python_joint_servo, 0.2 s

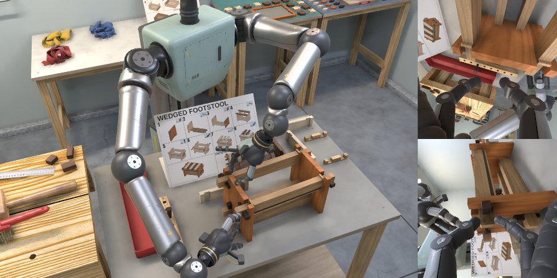R joints 61 44 -105 47 27 95 -105, 549 -246 1003, -24 97 -10, 4 -9 -100, 22, tips 0 -20 145, 23 98 134, 0 19 147, -23 100 132. L joints 99 4 -102 85 -55 31 -14, 451 -162 1087, -31 -41 -86, 94 -28 -20, 30, tips 0 29 148, 23 -102 129, 0 -18 147, -23 -102 129. Torso joints 843. Base. Camera 1072 -790 1995, -58 49 -65, 66 75 -3
right.servo_j([1.073, 0.774, -1.838, 0.827, 0.470, 1.664, -1.828])
right.gripper.move(0.022)
right.move_thumb(0.000, -0.020, 0.145)
right.move_index(0.023, 0.098, 0.134)
right.move_middle(0.000, 0.019, 0.147)
right.move_ring(-0.023, 0.100, 0.132)
left.servo_j([1.732, 0.074, -1.789, 1.486, -0.954, 0.538, -0.248])
left.gripper.move(0.030)
left.move_thumb(0.000, 0.029, 0.148)
left.move_index(0.023, -0.102, 0.129)
left.move_middle(0.000, -0.018, 0.147)
left.move_ring(-0.023, -0.102, 0.129)
torso.move(0.843)
base.move(0.000, 0.000, 0.000)

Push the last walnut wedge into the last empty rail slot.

right.gripper.move(0.023)
right.move_thumb(0.000, -0.021, 0.145)
right.move_index(0.023, 0.101, 0.130)
right.move_ring(-0.023, 0.103, 0.129)
left.servo_j([1.663, 0.109, -1.685, 1.612, -0.982, 0.413, 0.115])
left.gripper.move(0.022)
left.move_thumb(0.000, 0.021, 0.145)
left.move_middle(0.000, -0.019, 0.147)
left.move_ring(-0.023, -0.103, 0.130)
